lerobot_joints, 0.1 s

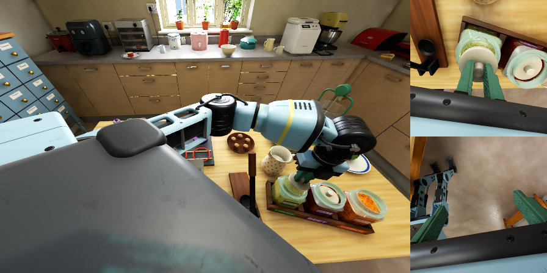R joints 17 103 9 116 -67 107 -151, 285 -460 351, -23 0 -97, 0 -100 0, 110. L joints 95 2 -85 72 -99 92 -79, 487 -43 186, -1 0 -100, 51 -86 -1, 17. Torso joints 494. Base. Head 42 46. Camera 105 54 619, 52 46 -72, 67 -74 0
{"right_j1.pos": 17.1, "right_j2.pos": 102.9, "right_j3.pos": 8.7, "right_j4.pos": 116.2, "right_j5.pos": -66.6, "right_j6.pos": 107.0, "right_j7.pos": -151.3, "right_grip.pos": 100, "left_j1.pos": 94.6, "left_j2.pos": 2.0, "left_j3.pos": -84.8, "left_j4.pos": 72.2, "left_j5.pos": -99.2, "left_j6.pos": 92.3, "left_j7.pos": -79.4, "left_grip.pos": 15, "t1.pos": 493.8, "forward.pos": 0.0, "left.pos": 0.0, "turn_left.pos": 0.0, "pan.pos": 42.0, "tilt.pos": 46.1}

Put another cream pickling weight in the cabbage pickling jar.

{"right_j1.pos": 17.1, "right_j2.pos": 102.9, "right_j3.pos": 8.7, "right_j4.pos": 116.2, "right_j5.pos": -66.6, "right_j6.pos": 107.0, "right_j7.pos": -151.3, "right_grip.pos": 100, "left_j1.pos": 93.8, "left_j2.pos": 2.1, "left_j3.pos": -85.4, "left_j4.pos": 72.1, "left_j5.pos": -99.8, "left_j6.pos": 91.4, "left_j7.pos": -79.5, "left_grip.pos": 9, "t1.pos": 493.8, "forward.pos": 0.0, "left.pos": 0.0, "turn_left.pos": 0.0, "pan.pos": 41.9, "tilt.pos": 46.1}
